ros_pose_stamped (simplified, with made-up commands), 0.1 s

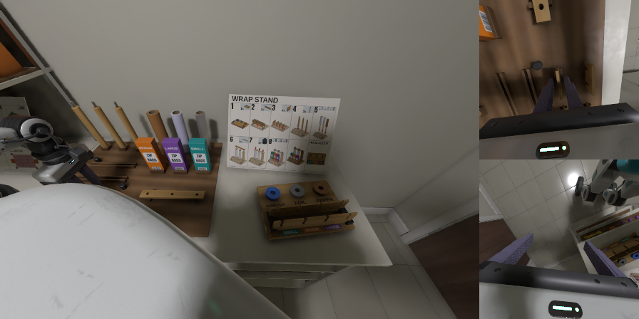R 340 -390 312, 0 0 -100, 0 100 0, 128. L 121 630 53, 0 0 -100, -84 -54 0, 26. Base. Head 34 45. Camera 137 45 526, 59 39 -71, 56 -83 0
right_pose: {position: {x: 0.3402, y: -0.3901, z: 0.3116}, orientation: {x: 0.000, y: 1.000, z: 0.000, w: 0.000}}
right_gripper: {position: 0.1280}
left_pose: {position: {x: 0.1211, y: 0.6305, z: 0.0534}, orientation: {x: 0.878, y: -0.479, z: -0.002, w: 0.000}}
left_gripper: {position: 0.0259}
base: {forward: 0.0000, left: 0.0000, turn_left: 0.000}
head: {pan: 0.593, tilt: 0.786}

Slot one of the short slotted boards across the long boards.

right_pose: {position: {x: 0.3401, y: -0.3901, z: 0.3114}, orientation: {x: 0.000, y: 1.000, z: 0.000, w: 0.000}}
left_pose: {position: {x: 0.1214, y: 0.6302, z: 0.0540}, orientation: {x: 0.878, y: -0.479, z: -0.002, w: 0.000}}
left_gripper: {position: 0.0000}
base: {forward: -0.0001, left: 0.0000, turn_left: 0.000}
